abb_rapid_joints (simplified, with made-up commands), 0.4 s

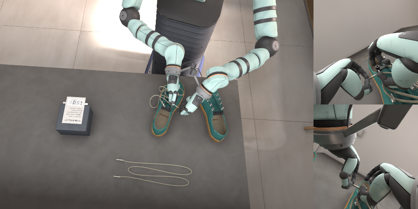R joints 52 10 -47 83 0 -68 96, 615 64 109, 55 27 -79, 83 -4 56, 7, tips 15 26 91, 15 53 91, 6 37 62. L joints 52 36 -40 85 59 -58 68, 624 90 83, 8 -47 -88, -99 3 -11, 0, tips 14 -31 90, 16 -41 91, 5 -37 53. Torso joints 252. Base. Camera 1020 50 1014, -39 -5 -92, -28 96 6
T_ROB_R: MoveAbsJ [52.2,10.4,-47.3,83.5,0.0,-67.9,95.7], v10, fine, tool0;
T_ROB_R: g_MoveTo 6.8;
T_ROB_R: Set_thumb [14.8,25.6,90.7];
T_ROB_R: Set_index [15.0,53.0,91.3];
T_ROB_R: Set_middle [5.6,36.9,62.2];
T_ROB_L: MoveAbsJ [51.9,36.3,-39.6,85.1,59.0,-57.9,68.2], v10, fine, tool0;
T_ROB_L: g_MoveTo 0.0;
T_ROB_L: Set_thumb [13.9,-31.2,90.4];
T_ROB_L: Set_index [16.3,-41.4,91.3];
T_ROB_L: Set_middle [5.2,-37.3,53.0];
Set_torso [252.4];
Set_base [0.0,0.0,0.0];

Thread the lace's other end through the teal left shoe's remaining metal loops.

T_ROB_R: MoveAbsJ [50.5,9.4,-46.5,82.6,-6.0,-61.8,103.3], v30, fine, tool0;
T_ROB_R: g_MoveTo 6.6;
T_ROB_R: Set_thumb [14.8,25.8,90.7];
T_ROB_R: Set_middle [5.6,37.0,62.4];
T_ROB_L: MoveAbsJ [58.0,38.4,-44.5,87.9,58.0,-71.9,72.3], v80, fine, tool0;
T_ROB_L: g_MoveTo 0.3;
T_ROB_L: Set_thumb [15.6,-38.6,86.8];
T_ROB_L: Set_index [17.9,-33.6,86.1];
T_ROB_L: Set_middle [5.2,-37.4,53.0];
Set_base [0.0,0.2,0.0];
